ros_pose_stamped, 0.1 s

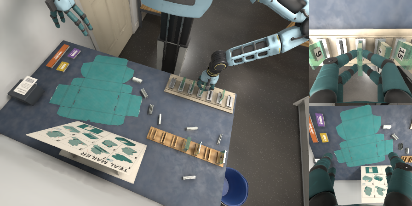R 333 -340 410, 0 0 -100, 0 100 0, 112, tips 19 -66 131, 19 66 131, -19 66 131, -19 -66 131. L 203 273 104, -4 0 -100, -2 -100 0, 4, tips 19 9 130, 19 -11 130, -19 -10 131, -19 10 131. Base. Camera 736 154 830, -41 -14 -90, -35 94 2
right_pose: {position: {x: 0.3333, y: -0.3401, z: 0.4098}, orientation: {x: 0.000, y: -1.000, z: 0.000, w: 0.001}}
right_gripper: {position: 0.1117}
right_thumb: {thumb_x: 0.0186, thumb_y: -0.0659, thumb_z: 0.1311}
right_index: {index_x: 0.0186, index_y: 0.0658, index_z: 0.1312}
right_middle: {middle_x: -0.0186, middle_y: 0.0657, middle_z: 0.1312}
right_ring: {ring_x: -0.0186, ring_y: -0.0657, ring_z: 0.1312}
left_pose: {position: {x: 0.2028, y: 0.2734, z: 0.1042}, orientation: {x: -1.000, y: 0.008, z: 0.019, w: 0.002}}
left_gripper: {position: 0.0037}
left_thumb: {thumb_x: 0.0187, thumb_y: 0.0086, thumb_z: 0.1302}
left_index: {index_x: 0.0186, index_y: -0.0113, index_z: 0.1302}
left_middle: {middle_x: -0.0186, middle_y: -0.0102, middle_z: 0.1309}
left_ring: {ring_x: -0.0186, ring_y: 0.0098, ring_z: 0.1305}
base: {forward: 0.0000, left: 0.0000, turn_left: 0.000}

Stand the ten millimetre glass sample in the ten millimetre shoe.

right_pose: {position: {x: 0.3331, y: -0.3401, z: 0.4100}, orientation: {x: 0.000, y: -1.000, z: 0.000, w: 0.001}}
right_index: {index_x: 0.0186, index_y: 0.0657, index_z: 0.1312}
left_pose: {position: {x: 0.2047, y: 0.2731, z: 0.1009}, orientation: {x: -1.000, y: 0.008, z: 0.024, w: 0.003}}
left_gripper: {position: 0.0000}
left_thumb: {thumb_x: 0.0187, thumb_y: -0.0074, thumb_z: 0.1222}
left_index: {index_x: 0.0186, index_y: 0.0138, index_z: 0.1158}
left_middle: {middle_x: -0.0186, middle_y: 0.0177, middle_z: 0.1142}
left_ring: {ring_x: -0.0186, ring_y: -0.0163, ring_z: 0.1151}
